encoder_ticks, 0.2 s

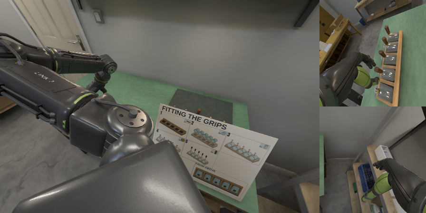R joints 123 40 -81 88 -93 97 -132, 505 -190 505, 0 0 -100, 100 0 0, 96, tips 15 -12 123, 21 106 124, 4 106 125, -13 107 122, -28 104 102. L joints 64 140 -94 110 79 -90 144, -52 638 180, 4 3 -100, 99 -15 4, 36, tips 15 -22 124, 24 -72 125, 7 -72 125, -10 -40 66, -21 -39 59. Torso joints 445. Base. Head 66 46. Camera 52 75 615, 28 63 -72, 91 -41 0
3451,2502,1129,3047,989,3149,541,96,15,-12,123,21,106,124,4,106,125,-13,107,122,-28,104,102,2778,3645,977,3302,2941,1022,3683,36,15,-22,124,24,-72,125,7,-72,125,-10,-40,66,-21,-39,59,445,0,0,2048,2799,2572

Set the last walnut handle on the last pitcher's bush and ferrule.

3451,2500,1129,3047,989,3149,542,96,15,-12,123,21,106,124,4,106,125,-13,107,122,-28,104,102,2810,3641,1004,3329,2939,1084,3627,36,14,-21,124,24,-72,125,7,-72,125,-10,-40,65,-21,-39,59,445,0,0,2048,2798,2572
